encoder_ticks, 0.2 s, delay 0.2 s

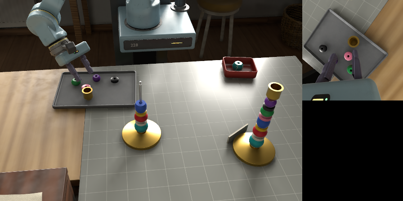R joints 22 42 -25 107 50 71 21, 522 -237 73, 44 44 -79, 71 -70 0, 40. Torso joints 450. Camera 1293 -91 656, -74 8 -67, 10 100 0
2303,2521,1761,3270,2622,2853,2286,40,450

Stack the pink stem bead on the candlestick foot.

2331,2530,1765,3270,2601,2866,2253,40,450
